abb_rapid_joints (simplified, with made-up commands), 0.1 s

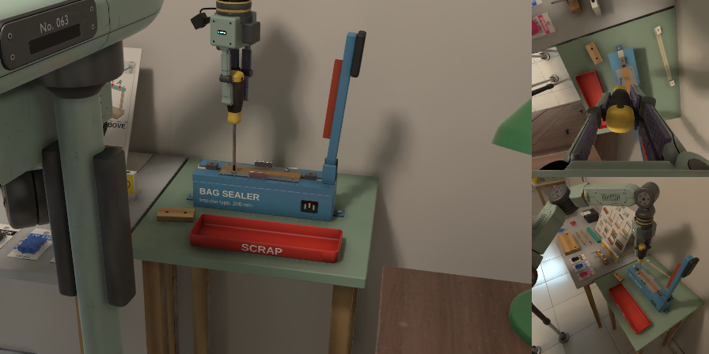R joints -43 116 83 90 64 97 -131, 736 -56 241, -1 0 -100, 99 -15 -1, 30. Torso joints 611. Base. Camera -449 -498 642, 87 27 -41, 31 -95 3
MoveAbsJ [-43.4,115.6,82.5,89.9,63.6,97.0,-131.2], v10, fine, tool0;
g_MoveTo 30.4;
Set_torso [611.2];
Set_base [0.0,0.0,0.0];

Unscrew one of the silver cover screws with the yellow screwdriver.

MoveAbsJ [-43.1,115.0,81.0,89.6,64.7,98.5,-121.2], v60, fine, tool0;
g_MoveTo 0.1;
